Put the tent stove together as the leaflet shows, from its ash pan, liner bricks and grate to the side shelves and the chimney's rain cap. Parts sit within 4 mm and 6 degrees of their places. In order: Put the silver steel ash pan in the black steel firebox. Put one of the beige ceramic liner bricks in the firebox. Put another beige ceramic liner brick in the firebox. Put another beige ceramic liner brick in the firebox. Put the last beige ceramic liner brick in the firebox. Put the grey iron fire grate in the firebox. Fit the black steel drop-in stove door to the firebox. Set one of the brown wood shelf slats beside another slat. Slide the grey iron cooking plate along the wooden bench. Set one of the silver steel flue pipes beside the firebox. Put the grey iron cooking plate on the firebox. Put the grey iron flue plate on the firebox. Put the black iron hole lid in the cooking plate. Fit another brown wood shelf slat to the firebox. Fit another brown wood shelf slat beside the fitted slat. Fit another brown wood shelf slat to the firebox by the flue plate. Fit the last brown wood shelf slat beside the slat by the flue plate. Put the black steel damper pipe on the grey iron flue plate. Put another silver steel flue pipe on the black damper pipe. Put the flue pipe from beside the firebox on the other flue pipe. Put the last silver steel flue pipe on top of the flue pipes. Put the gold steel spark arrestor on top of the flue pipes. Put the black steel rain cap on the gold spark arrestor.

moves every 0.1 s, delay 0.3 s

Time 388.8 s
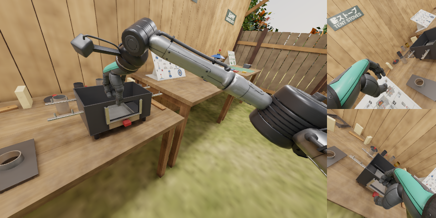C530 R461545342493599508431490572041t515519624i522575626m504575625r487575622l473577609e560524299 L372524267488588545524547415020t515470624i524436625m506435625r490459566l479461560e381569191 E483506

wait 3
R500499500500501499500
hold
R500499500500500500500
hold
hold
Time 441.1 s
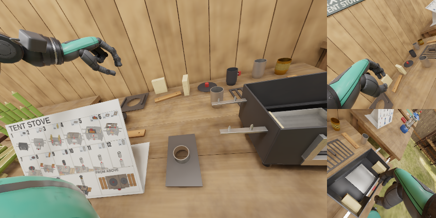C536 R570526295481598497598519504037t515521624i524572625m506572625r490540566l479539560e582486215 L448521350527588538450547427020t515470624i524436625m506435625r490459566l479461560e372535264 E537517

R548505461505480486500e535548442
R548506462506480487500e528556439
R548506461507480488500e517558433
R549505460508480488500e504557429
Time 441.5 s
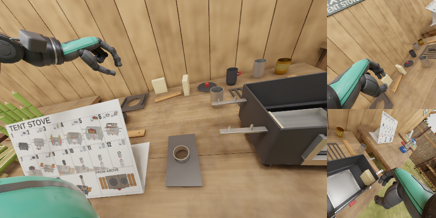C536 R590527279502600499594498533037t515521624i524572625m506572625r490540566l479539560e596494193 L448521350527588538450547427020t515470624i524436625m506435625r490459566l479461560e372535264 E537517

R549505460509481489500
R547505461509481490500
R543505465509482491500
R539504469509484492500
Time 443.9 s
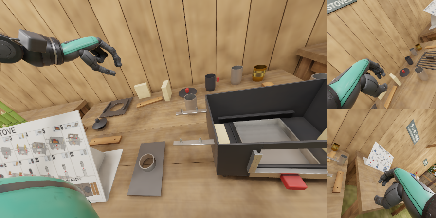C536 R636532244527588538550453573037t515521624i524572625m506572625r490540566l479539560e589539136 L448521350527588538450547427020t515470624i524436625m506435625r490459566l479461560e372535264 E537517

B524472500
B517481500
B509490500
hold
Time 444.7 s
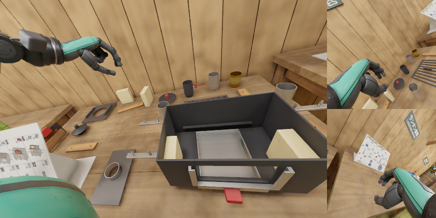C536 R636532244527588538550453573037t515521624i524572625m506572625r490540566l479539560e589539136 L448521350527588538450547427020t515470624i524436625m506435625r490459566l479461560e371534264 E537517

L493497502500499500500
L474489509501495500500
L449481517501490501500
L434477518500487500500
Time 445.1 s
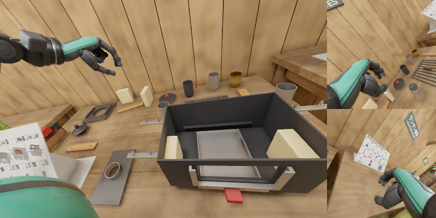C536 R636532244527588538550453573037t515521624i524572625m506572625r490540566l479539560e589539136 L448521350527588538450547427020t515470624i524436625m506435625r490459566l479461560e372534264 E537517

L439480513500489500500
L462488506500493500500
L485496502
hold
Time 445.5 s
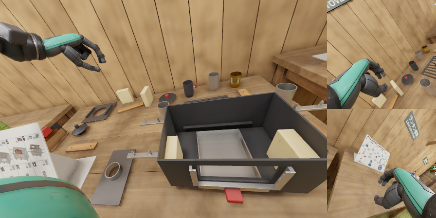C536 R636532244527588538550453573037t515521624i524572625m506572625r490540566l479539560e589539136 L431515355522588542458547422020t515470624i524436625m506435625r490459566l479461560e371536262 E537517

hold
hold
hold
hold
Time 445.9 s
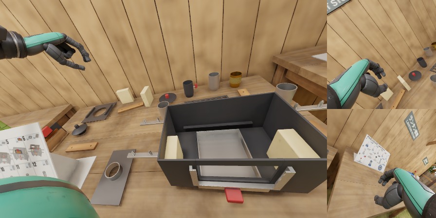C536 R636532244527588538550453573037t515521624i524572625m506572625r490540566l479539560e589539136 L421512357520588543463547420020t515470624i524436625m506435625r490459566l479461560e371536262 E537517

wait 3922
E494500
E475499
E443497
E408496
E378494
E358494
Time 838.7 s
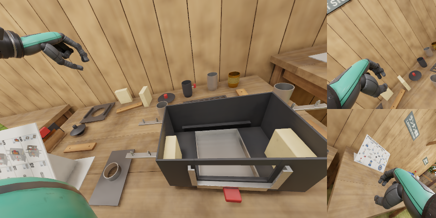C537 R636532247526588539549453574037t515521624i524572625m506572625r490540566l479539560e591539138 L418512355519588543465547419020t515470624i524436625m506435625r490459566l479461560e371536259 E536517

E350493
E357493
E376494
E407496
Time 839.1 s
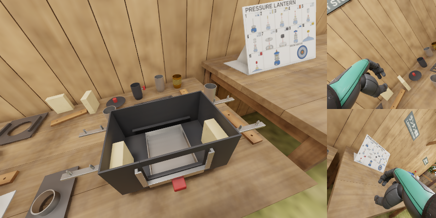C541 R616531301509588546516453587037t515521624i524572625m506572625r490540566l479539560e618539183 L374511314500588547500547412020t515470624i524436625m506435625r490459566l479461560e368536207 E511516

hold
hold
hold
hold
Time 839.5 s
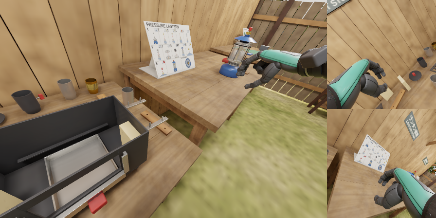C538 R566533349486588545472453584037t515521624i524572625m506572625r490540566l479539560e624541246 L347513244477588541542547422020t515470624i524436625m506435625r490459566l479461560e393537147 E480515

hold
hold
hold
R502504496498503497500t500496500i500504500m500504500 L505493496500502500500
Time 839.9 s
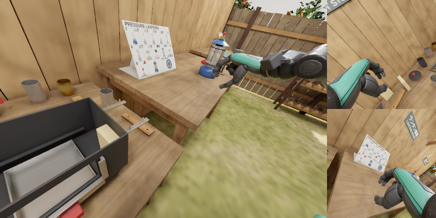C537 R555534354482588543465453581037t515521624i524572625m506572625r490540566l479539560e622541257 L346513232474588539548547426020t515470624i524436625m506435625r490459566l479461560e400538139 E474514

R504510493497506494500t500491500i500510500m500510500 L511486490500503500500e496507504
R505514491496507493500t500486500i500515500m500515500 L518484484500505500500e495513506
R505514492496506493500t500483500i500517500m500517500 L523487480500507500500e498513504
R504510495497504495500t500482500i500515500m500517500 L525492478499508499500
Rt500483500i500517500m500517500 L525494478499507499500
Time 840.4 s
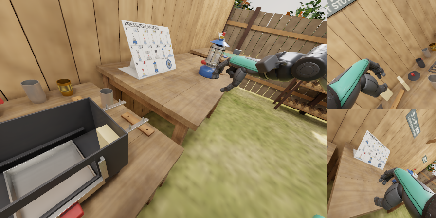C537 R557537352489590541467457584049t515515624i524579625m506579625r490540566l479539560e622541257 L349510229475588540546547425020t515470624i524436625m506435625r490459566l479461560e399539140 E474514

Rt500486499i500513499m500513500 L523495479500507500500
L519497483500506500500
Rt500497499 L511499490
hold
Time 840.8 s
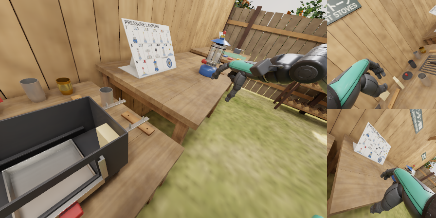C537 R558539350496592539469462587094t515493624i524602625m506601626r490540566l479539560e622541256 L359506221479588542539547421020t515470624i524436625m506435625r490459566l479461560e400543139 E474514

hold
L500499500
hold
hold
R499500500
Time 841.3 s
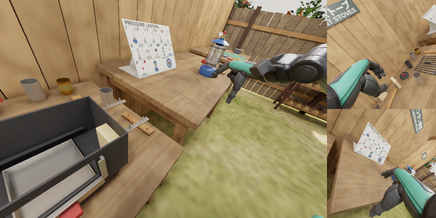C537 R558539350496592539469462587096t515488623i524606624m506606626r490540566l479539560e622541256 L363506217481588543535547419020t515470624i524436625m506435625r490459566l479461560e402545138 E474514

hold
hold
hold
B500502502
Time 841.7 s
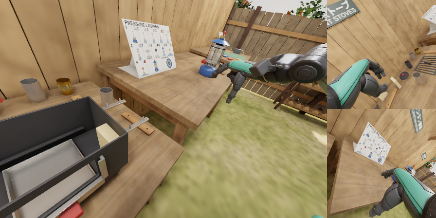C537 R558539350496592539469462587096t515488623i524606624m506606626r490540566l479539560e622541256 L363505217482588543535547419020t515470624i524436625m506435625r490459566l479461560e402545138 E474514

B500507508
R499500499 B499516518
B498525528
B496534537
B495541545
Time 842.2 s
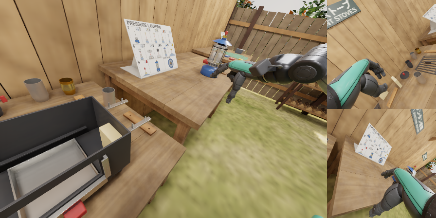C537 R558540350496592539469462587096t515488623i524606624m506606626r490540566l479539560e623540256 L363505217481588543535547419020t515470624i524436625m506435625r490459566l479461560e401545139 E474514

B495548553
B494553560
B493558565
B492562569
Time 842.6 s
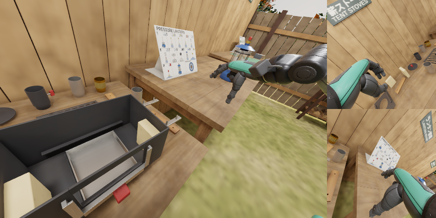C537 R558540350496592539469462587096t515488623i524606624m506606626r490540566l479539560e626541255 L363505217481588543535547419020t515470624i524436625m506435625r490459566l479461560e403545141 E474514

B491565572
B491567575
B491567575
B492566573
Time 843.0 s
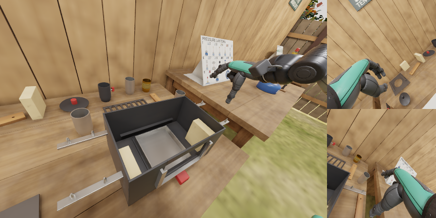C537 R558540350496592539469462587096t515488623i524606624m506606626r490540566l479539560e627541255 L363505217481588543535547419020t515470624i524436625m506435625r490459566l479461560e403545143 E474514

B492563570
B492560567
B493555562
B494550555
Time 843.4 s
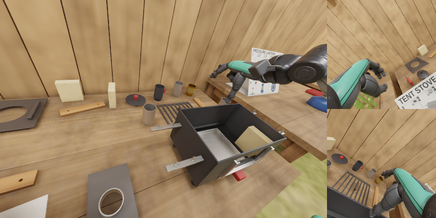C537 R558539350496592539469462587096t515488623i524606624m506606626r490540566l479539560e627540255 L363506217482588543535547419020t515470624i524436625m506435625r490459566l479461560e404545143 E474514

B496543548
B497536540
B498527531
B498519521
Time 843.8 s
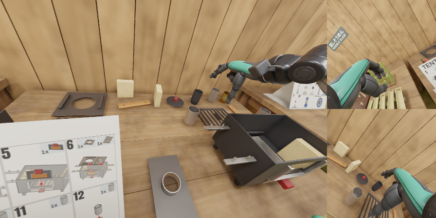C537 R558539350496592539469462587096t515488623i524606624m506606626r490540566l479539560e626541256 L363506217482588543536547419020t515470624i524436625m506435625r490459566l479461560e403545141 E474514

B499510511
hold
L502499501
hold
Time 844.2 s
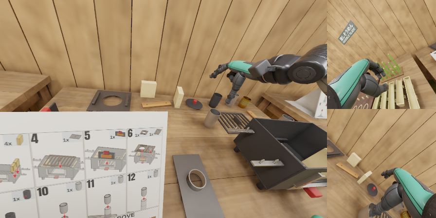C537 R558539350496592539469462587096t515488623i524606624m506606626r490540566l479539560e624541257 L363506217482588543536547419020t515470624i524436625m506435625r490459566l479461560e403545139 E474514

hold
R499500501
R496503511499502498500
R491507522497505495500
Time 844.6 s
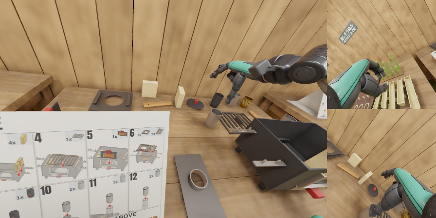C537 R558540350496592539469462587096t515488623i524606624m506606626r490540566l479539560e622541256 L363505217481588543535547419020t515470624i524436625m506435625r490459566l479461560e402545138 E474514

R487510533495507493500
R484512539494508492500
R482513545494509491500
R480515550493510490500
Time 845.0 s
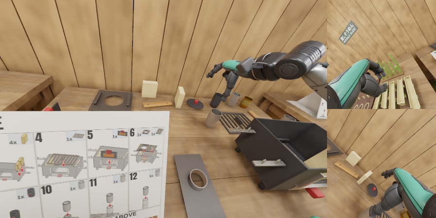C537 R556541356501593536471466589096t515488623i524606624m506606626r490540566l479539560e621538261 L363505217481588543535547419020t515470624i524436625m506435625r490459566l479461560e402545138 E474514

R479516554492511490500e454474554
R479517555492512490500e446475549
R480516553493511490500
R481518550493510491500
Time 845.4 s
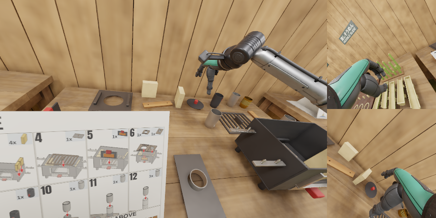C537 R549548375517596524480479596096t515488623i524606624m506606626r490540566l479539560e610528281 L363505217481588543535547419020t515470624i524436625m506435625r490459566l479461560e402545138 E474514

R483520544494509492500
R486521537495508494500
R490522526496506495500
R493521517497504497500
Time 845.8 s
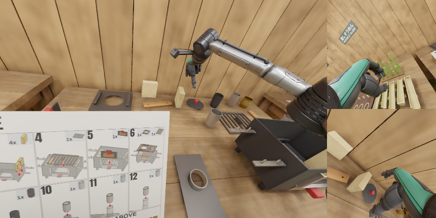C537 R541555395531595508493494600096t515488623i524606624m506606626r490540566l479539560e585520300 L363505217481588543535547419020t515470624i524436625m506435625r490459566l479461560e402545138 E474514

R497513509
R499505504
hold
hold
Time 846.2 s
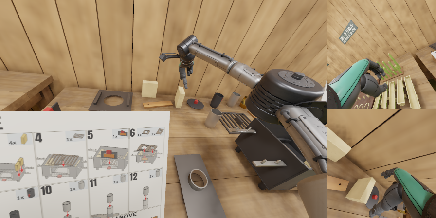C537 R538564405537593499500501600096t515488623i524606624m506606626r490540566l479539560e565523307 L363505217481588543535547419020t515470624i524436625m506435625r490459566l479461560e402545138 E474514

R500511499501499499500
R499523498
R499531498e504509501
R499529499500499500500e502508501
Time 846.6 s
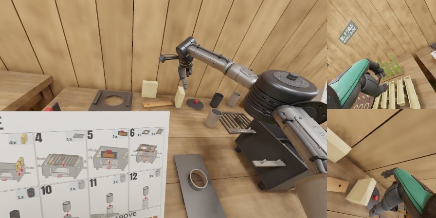C537 R537565405537593500500500600096t515488623i524606624m506606626r490540566l479539560e563523308 L363505217481588543535547419020t515470624i524436625m506435625r490459566l479461560e402545138 E474514

R500523499
R500516499
R501509500
hold
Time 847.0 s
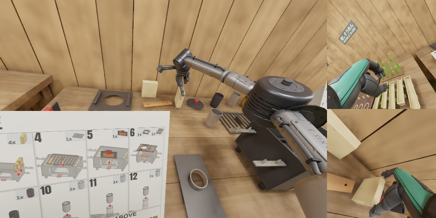C537 R537577405538592501499500600096t515488623i524606624m506606626r490540566l479539560e565527308 L363505217482588543535547419020t515470624i524436625m506435625r490459566l479461560e402545138 E474514

R500500500
hold
Rt500505502i500497501m500498500
Ri500495501m500495499
Rm500496500
Rt501500500i500502499m500495500
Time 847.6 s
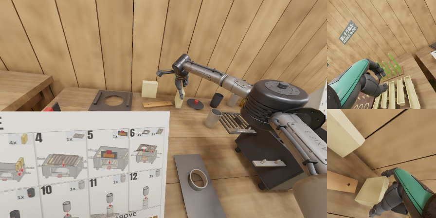C537 R537580405538592501498500600096t515487623i524606624m506606626r490540566l479539560e565529308 L363506217481588543535547419020t515470624i524436625m506435625r490459566l479461560e402545138 E474514

Rm500494500
hold
Rt500499500i500501500m500495500
Rt500512503i500492502l500500499
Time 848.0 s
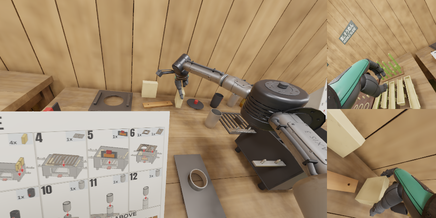C537 R537580405538592501498500600096t515490624i524603625m506601625r490540566l479539560e565529308 L363506217482588543535547419020t515470624i524436625m506435625r490459566l479461560e402545138 E474514

Rt500529504i499483503m500489500r500500497l500500498
Rt501544502i499477503m500481499l501500497
Rt501545501i498479503m500476498r500500497
Rt501538499i498479502m500474497r500500497l501501497
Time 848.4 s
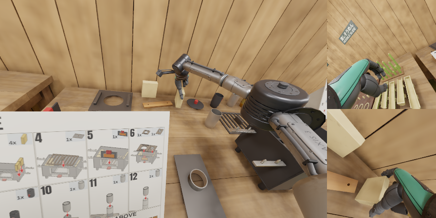C537 R537580405538592501498500600096t515488623i524604625m506597625r490540566l479539560e565529308 L363506217482588543535547419020t515470624i524436625m506435625r490459566l479461560e402545138 E474514

Rt500535499i498478502m500473497
Rr500500497l500500498
R500499500r500501497l500500498
R500496500
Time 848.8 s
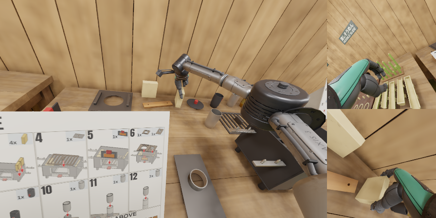C537 R537580405538592501498499600083t516500626i524599626m505598625r490540562l479539556e565529308 L363506217482588543535547419020t515470624i524436625m506435625r490459566l479461560e402545138 E474514

R500493500t499536499r500501497l500501498
R500485500
R500479498500501500500
R498475493500504500500m501475497r500501499l500501499
R496476486500507500500
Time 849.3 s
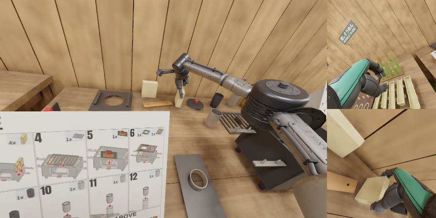C537 R537579405538592501498500600083t516500625i524598626m505597625r490541558l478540553e565528308 L363505217482588543535547419020t515470624i524436625m506435625r490459566l479461560e402545138 E474514

R493480473500512500500
R491486461500516500500r500501499l500501499e510487496
R488493451500520500500e509489496
R488499447500522500500e505492498
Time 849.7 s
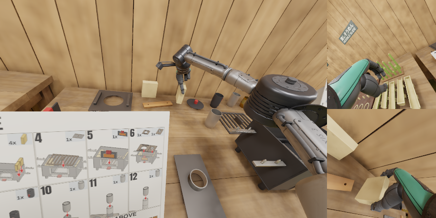C537 R536570402538592499504500600083t516500625i524598626m506597625r490542557l478541552e565525307 L363505217481588543535547419020t515470624i524436625m506435625r490459566l479461560e402545138 E474514

R488505450499521500500
R490511456499519499500
R492516467499515499500
R494520478499511500500t499535499
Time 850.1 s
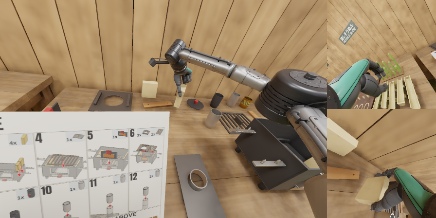C537 R532567384536593490529499596083t516500625i524598626m506597625r490543556l478542551e569521306 L363506217481588543535547419020t515470624i524436625m506435625r490459566l479461560e402545138 E474514

R497514489499506500500
hold
R500500499
hold
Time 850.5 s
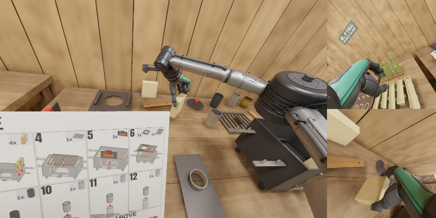C537 R528573370533593483549499587083t515500625i524598626m506597625r490543556l478542551e569523306 L363506217482588543535547419020t515470624i524436625m506435625r490459566l479461560e402545138 E474514

hold
hold
R499505499501500499500
R498511498502500498500
R498512498
